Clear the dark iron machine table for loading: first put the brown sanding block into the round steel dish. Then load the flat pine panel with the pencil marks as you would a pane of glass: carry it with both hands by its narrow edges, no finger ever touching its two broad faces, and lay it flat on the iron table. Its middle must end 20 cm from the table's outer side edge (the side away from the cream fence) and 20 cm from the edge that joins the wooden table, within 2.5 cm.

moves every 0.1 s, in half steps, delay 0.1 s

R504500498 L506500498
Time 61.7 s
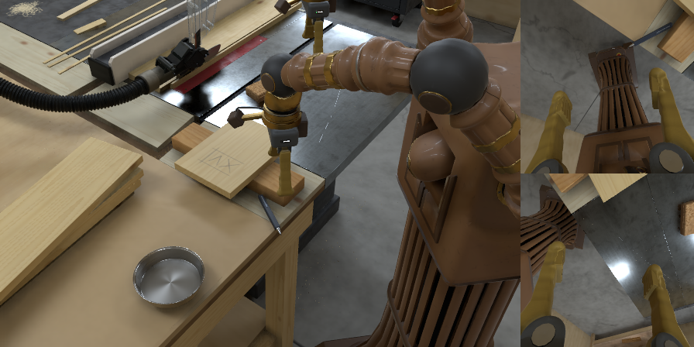C542 R527669542501600499487501599100e575582489 L505681445500600500487500599100e562596398

R503500503 L504498500
R501502508501498502500
R497514525499494507500
R491530551496490512500
R481550581495484519500
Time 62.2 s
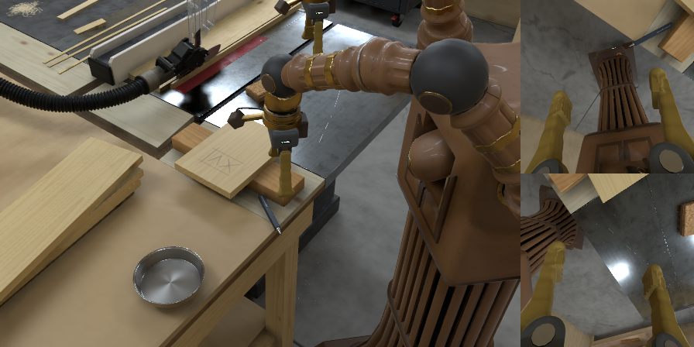C542 R527670543501600499486501599100e575582491 L505681444500600500487500599100e562596398

R475566607495478526500
R470578622495474530500e454514679
R468582629494472533500e463532694
R469584631492472533500e471552700
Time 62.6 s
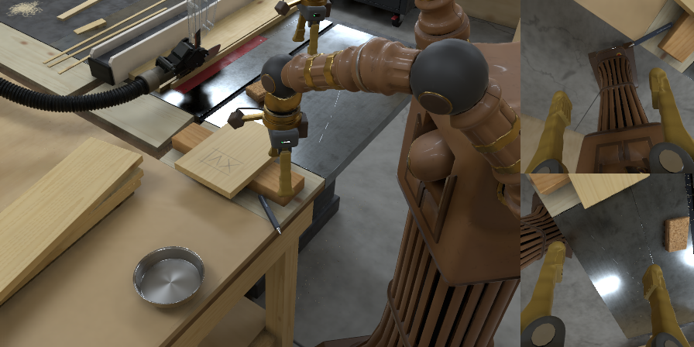C542 R523680558489599495475502597100e572580513 L505681445500600500487500599100e562596398

R469584631491472532500e468572688
R470584633489474532500e461592669
R470584633489474531500e461610658
R470584633489474531500e472628654
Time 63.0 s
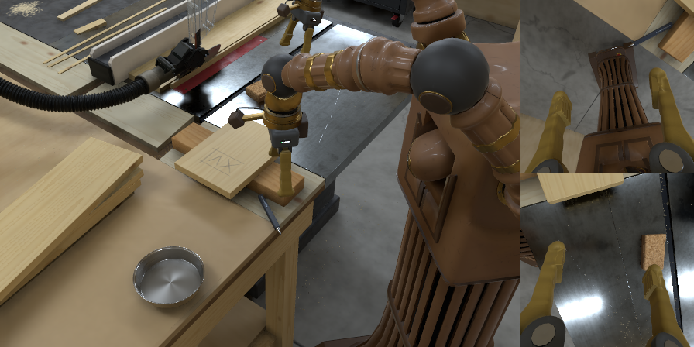C542 R517694579473595485459502591100e571588545 L505681445500600500487500599100e562596398

R469584631487472531500e482646648
R470584629486472529500
R470584622485474528500
R474584601486478525500
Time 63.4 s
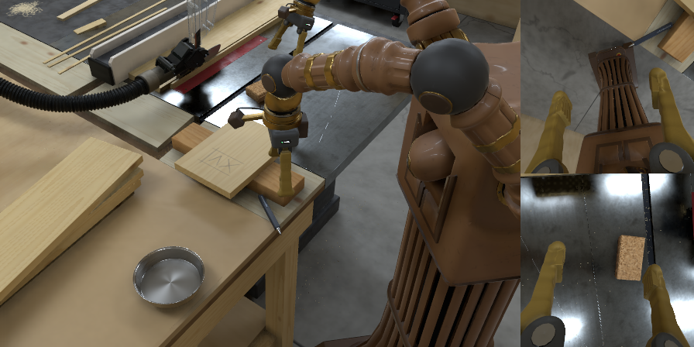C542 R511708600461588472445502583100e571609571 L505681445500600500487500599100e562596398

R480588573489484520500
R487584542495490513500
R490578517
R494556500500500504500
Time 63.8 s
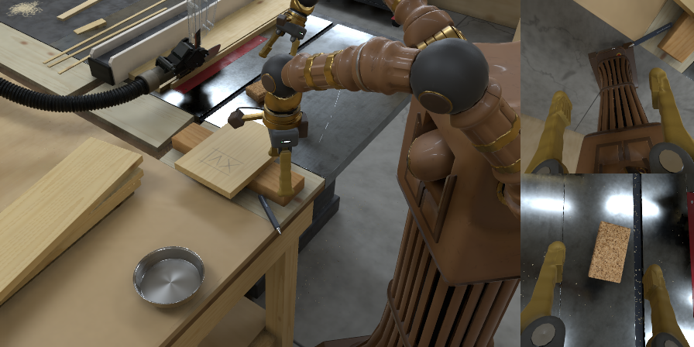C542 R505723614456581460435502576100e570637584 L505681445500600500487500599100e562596398

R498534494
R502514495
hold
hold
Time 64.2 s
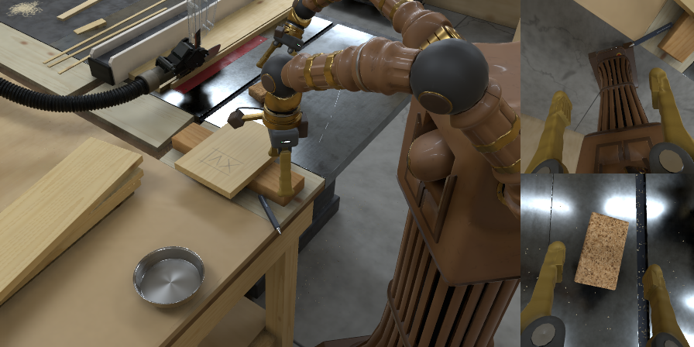C542 R504732614455580460435501576100e570646586 L505681445500600500487500599100e562596398

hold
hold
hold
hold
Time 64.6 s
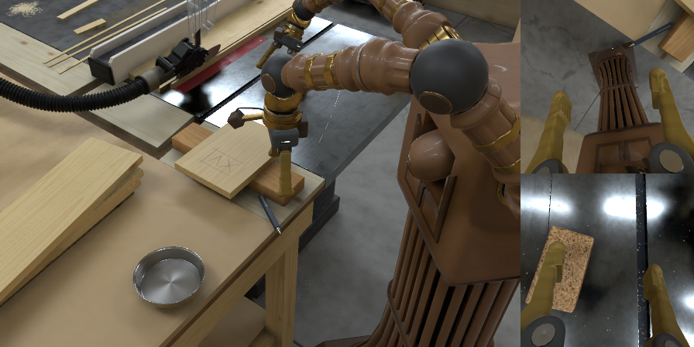C542 R503732614455580460435501576100e570647586 L505681445500600500487500599100e562596398

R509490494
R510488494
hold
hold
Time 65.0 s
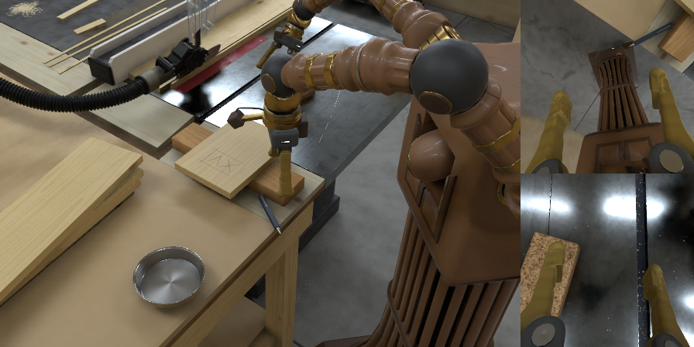C542 R504732614455580460435501576100e570646586 L505681445500600500487500599100e562596398

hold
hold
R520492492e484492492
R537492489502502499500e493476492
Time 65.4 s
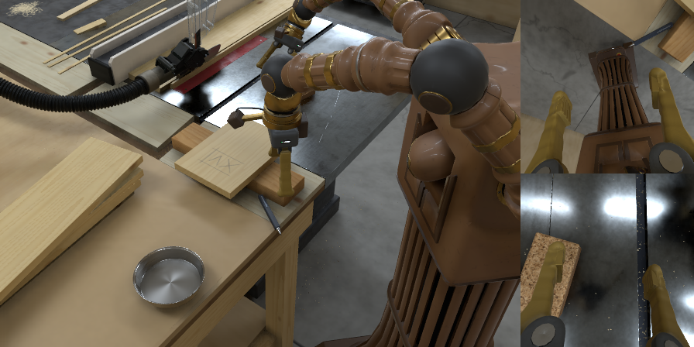C542 R504732614455580460435501576100e570646586 L505681445500600500487500599100e562596398

R564492483503504501500e501452491
R589492479503506501500e507440491
R605492477503506501500
R609494477502506499500e510444487
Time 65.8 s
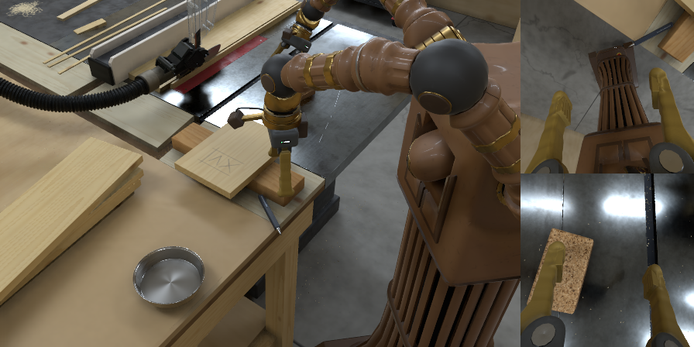C542 R511731612453580462436500577100e572639585 L505681445500600500487501599100e562596398

R584510479500506500500e499474492
R548530480
R515544483
R498552486
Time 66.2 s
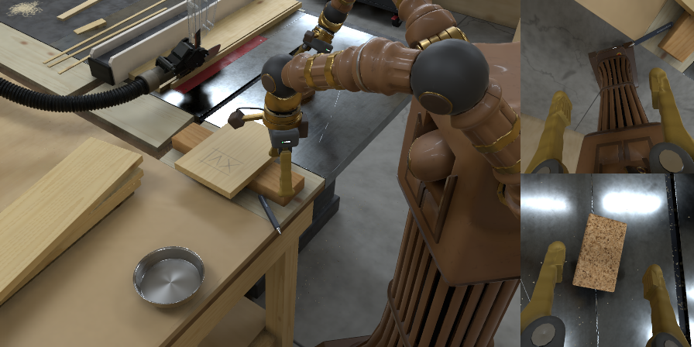C542 R525732609452580464439499580100e575631584 L506681445500600500487500599100e562596398

R496542491
R499528492
R502512495
hold
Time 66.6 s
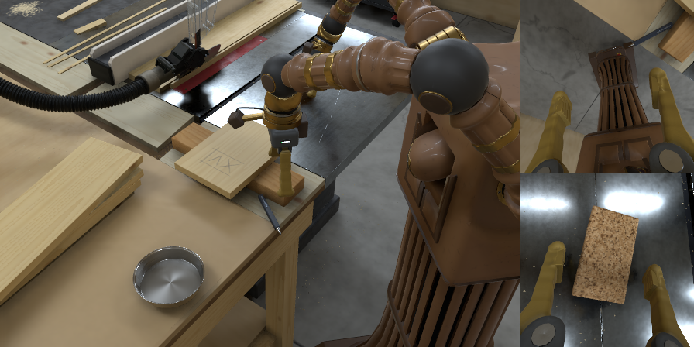C542 R524740607452580464439500579100e575637586 L505681445500600500487500599100e562596398

hold
R505498496500498500460
R504498498500498500460
R504498498500500500460
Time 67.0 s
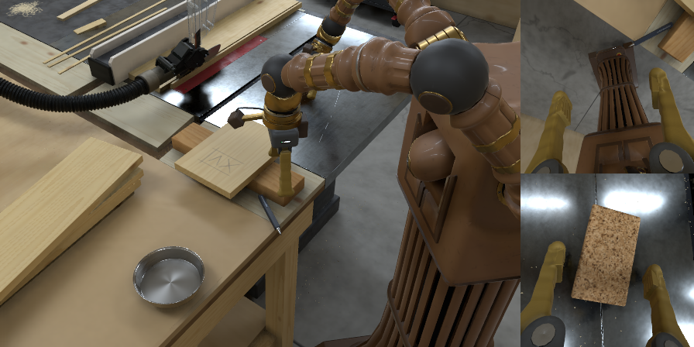C542 R524741607452580464439499579099e576637586 L505681445500600500487500599100e562596398

R506496498500500500460
R506496498500500500460
R506496498500500500490
R506496498500500500490
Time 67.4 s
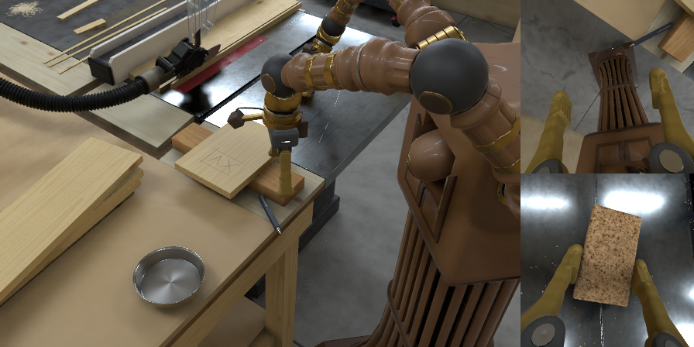C542 R524741607452580464439499579061e576637586 L505681445500600500487500599100e562596398

R506498498500500500490
hold
hold
hold
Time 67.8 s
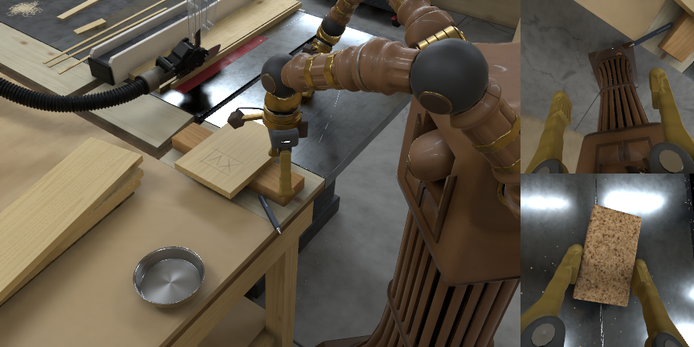C542 R524741607452580464439499579061e575637586 L505681445500600500487500599100e562596398

hold
R506494498
R506486498
R503466497 L504498498
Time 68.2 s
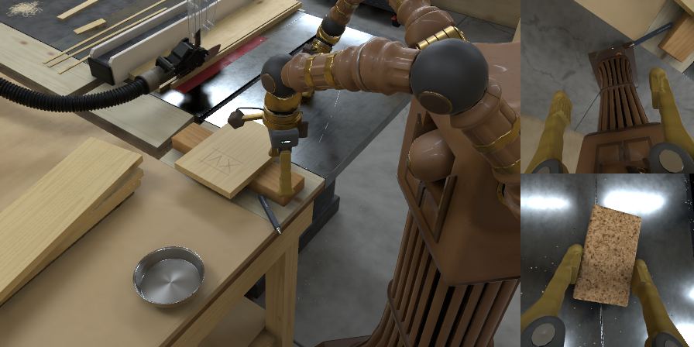C542 R524741607452580464439499579061e576637586 L505681445500600500487500599100e562596398

R501444493 L505498491503500501500
R494416479500498500500 L506498478510500503500
R489398461e461416453 L508496460516500502500
R478390436500496500500e449402434 L508494441523500504500
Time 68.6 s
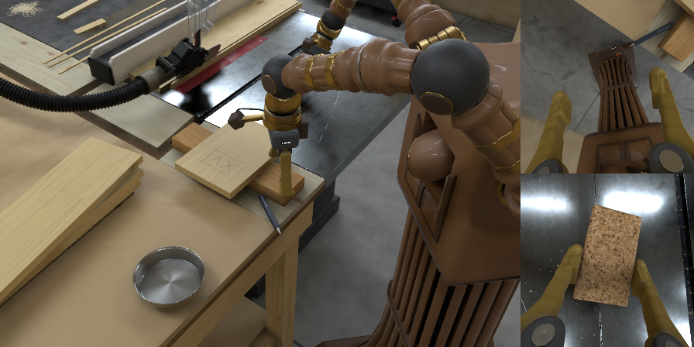C542 R523734606452580464439499579061e575631584 L506681444500600501487499599100e562595397

R469396413500494500500e448404426 L508494425528500504500
R459422389500492500500 L507494417530500505500
R451448373498492501500 L509494416532500504500
R446474362 L509494416532500504500
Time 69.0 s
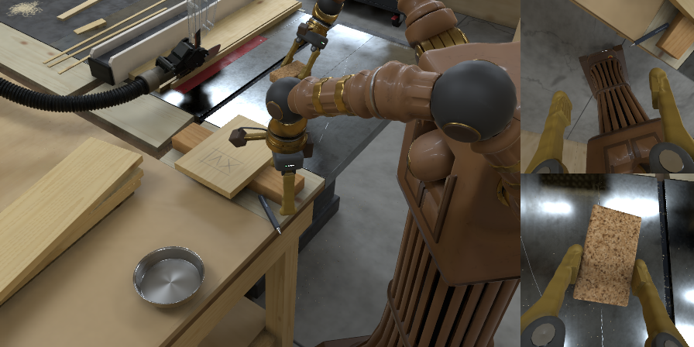C542 R518717594453580463437499578061e570613573 L506680433498599515487484598100e565594380

R443486355498494501500e456472449 L511494416532500504500
R442494353500494500500e450480451 L511494416532500504500
R443496350500492500500e444488454 L511494416532500504500
R443498350e444496458 L509494416532500504500
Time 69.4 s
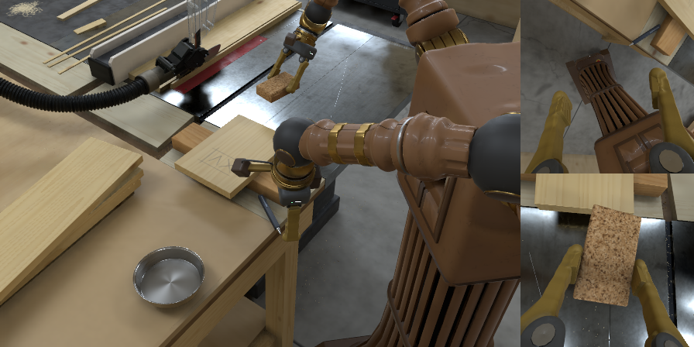C542 R508714570454580461435499576061e568606566 L507679419495594534488466593100e570598358

R444498352500494500500e440502458 L510494418531500502500
R442498353500494500500e436510459 L510494423528500504500
R442496353498494501500 L510496433525500503500
R442496353498494501500 L507496454516500502500
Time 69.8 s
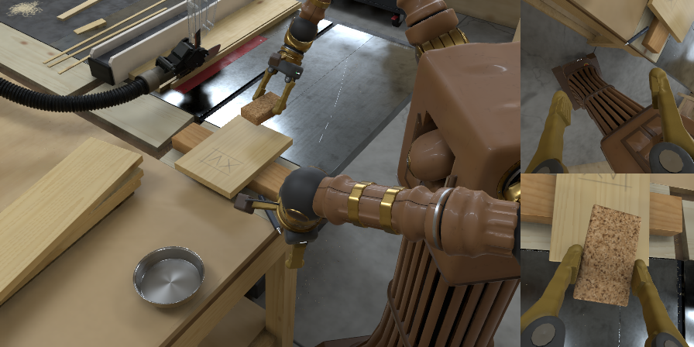C542 R498714545456581460432499573061e563603560 L508679405493586550489449585100e578608340

R442496353 L507496474509500501500
R442498353499496503500 L504496488
R442498353499496503500
R442500353498494501500 L504498498
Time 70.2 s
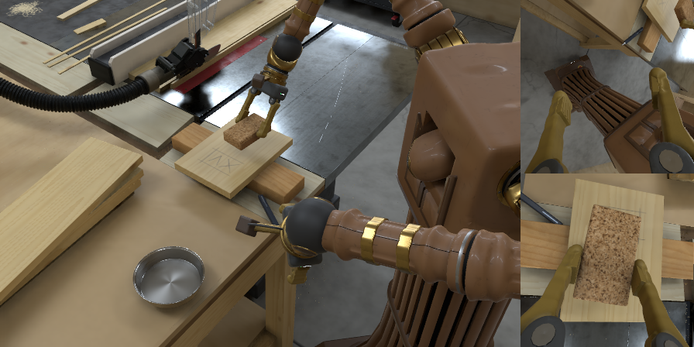C542 R487714521458581459429499571061e555606556 L509678399493582557490443581100e582613333

R442500353498494501500
R443502350498494501500e400520355
R443502350498496501500
R442502351498496501500
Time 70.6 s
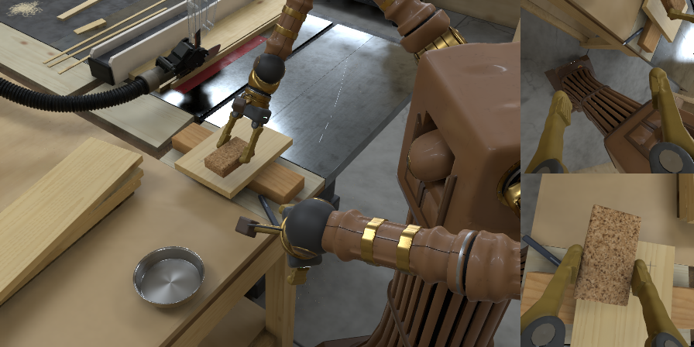C542 R477714496460581457427500568061e543609545 L509678399493582557490443581100e582613333

R441500349499496503500
R441500349499496503500
R441498349499496503500e465548287
R440502352499494503500e476566294
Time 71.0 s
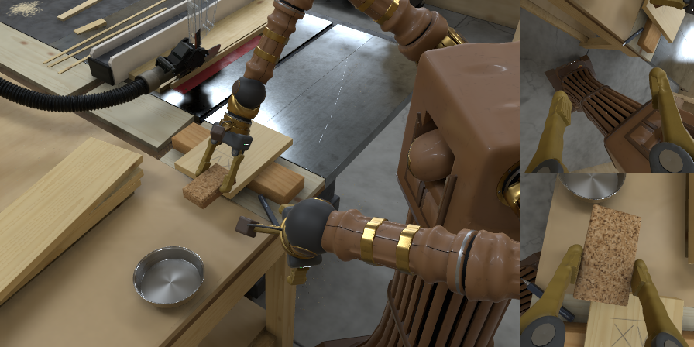C542 R467715472461581456425500566061e534609519 L509678399493582557490443581100e582613333

R440506354e483586310
R445522358499494503500e479612347
R449540365497494503500e472634388
R457552384e465646424
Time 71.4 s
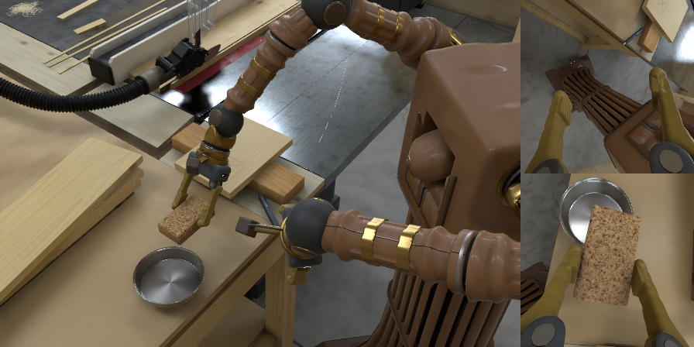C542 R456716448463581455423500564061e533617490 L509678399493582557490443581100e582613333

R464554407497496503500e470644447
R478538440e476618467
R491522467e482590482
R498506490
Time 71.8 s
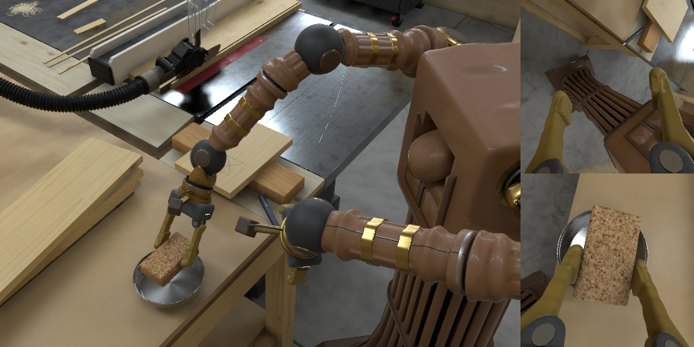C542 R449725430464581453421500561061e529633480 L508678399493582557490443581100e582613333

hold
hold
hold
hold
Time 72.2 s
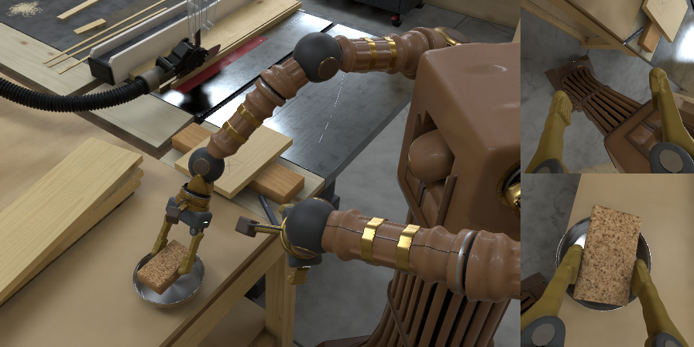C542 R448726428463580453421500561061e529636479 L509678399493582557490443581100e582613333

hold
hold
R504498509 L508496499
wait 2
R506498509
hold
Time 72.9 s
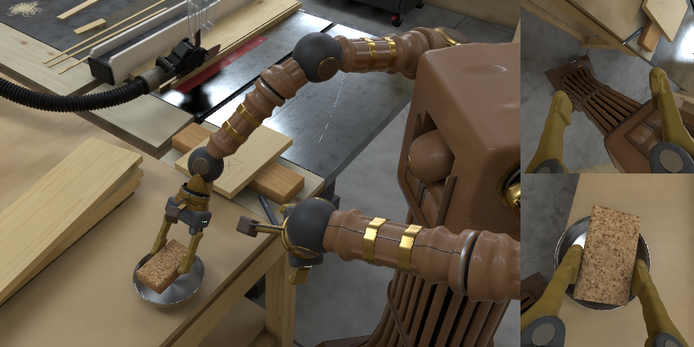C542 R448727428463580453421500561061e528636480 L509678399493582557490443581100e582613333

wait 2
R507502506
R507506508
R508520510
R508532510
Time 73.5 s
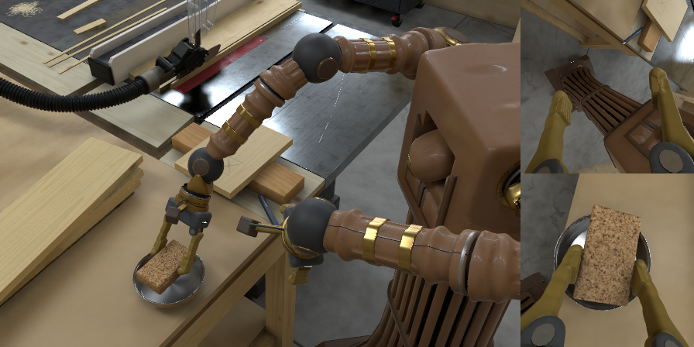C542 R448727428463580453421500561061e528636480 L509678399493582557490443581100e582613333

R508540510
R506536509
R507530508
R507520508
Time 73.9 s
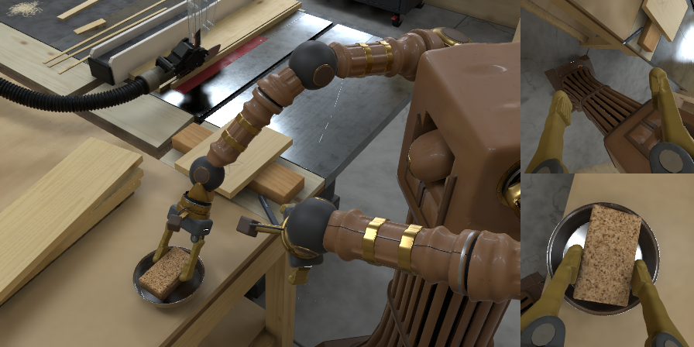C542 R448734429463580453421500561061e527641481 L509678399493582557490443581100e582613333

R507514508
hold
R507502508501500502500
hold
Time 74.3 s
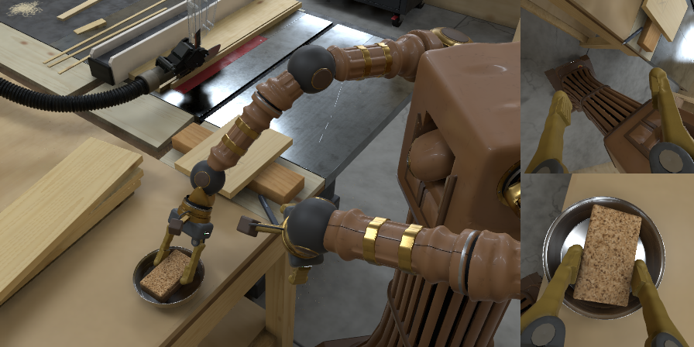C542 R448736429463580453421500561061e526643481 L509678399493582557490443581100e582613333

hold
hold
R507498508
hold
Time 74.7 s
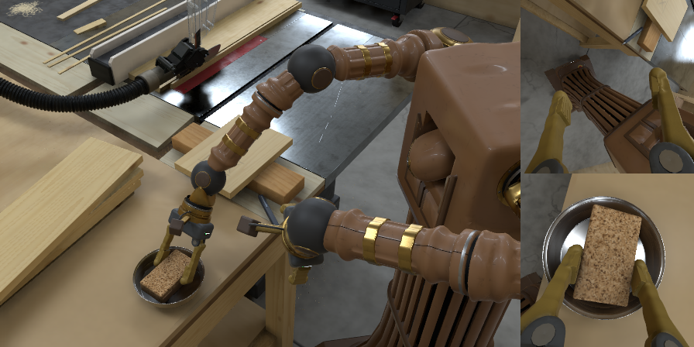C542 R448736429463580453421499561061e526643481 L509678399493582557490443581100e582613333

hold
L504498500
hold
hold
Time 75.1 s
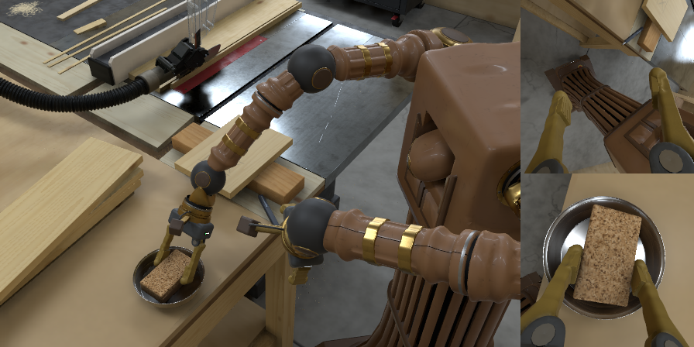C542 R448736429463580453421499561061e526643481 L509678399493582557490443581100e582613333

hold
hold
R507498508498502501516
hold
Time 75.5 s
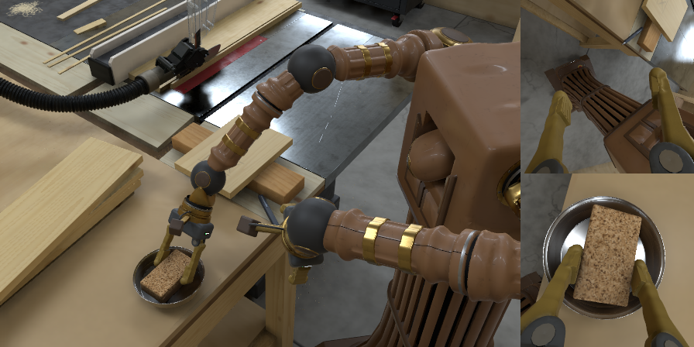C542 R448736429463580453421499561061e526643481 L509678399493582557490443581100e582613333

hold
R506496509500500500500
hold
hold
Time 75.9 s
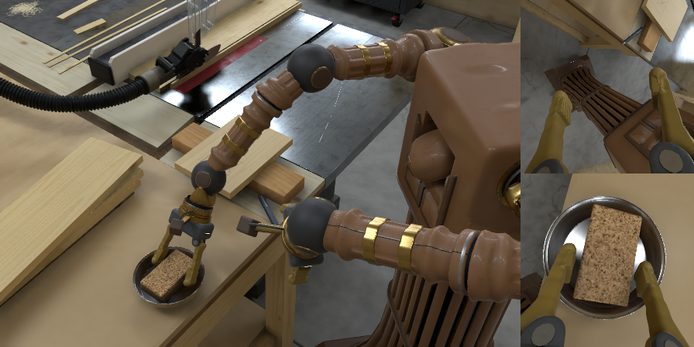C542 R448736429463580453421499561077e526643481 L509678399493582557490443581100e582613333

hold
hold
hold
hold
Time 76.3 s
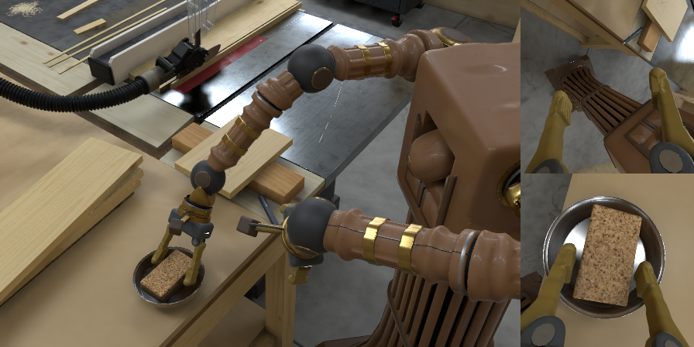C542 R448736429463580453421499561077e526643481 L509678399493582557490443581100e582613333

R507494508
R512478513
R514458518
R520434528
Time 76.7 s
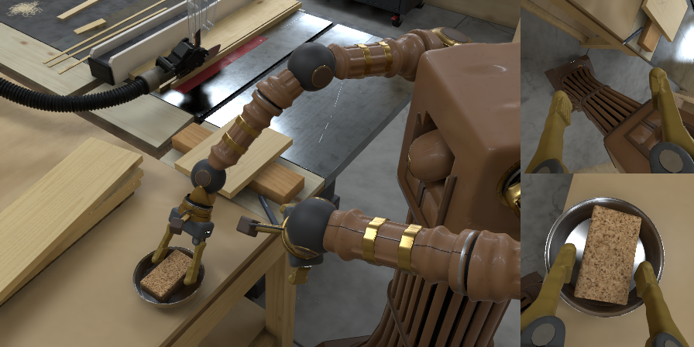C542 R449734429463580453420499561077e526642481 L509678399493582557490443581100e582613333

R525422540502502499495
R533418560504502500500
R540422583508502499492
R550428607513502499500
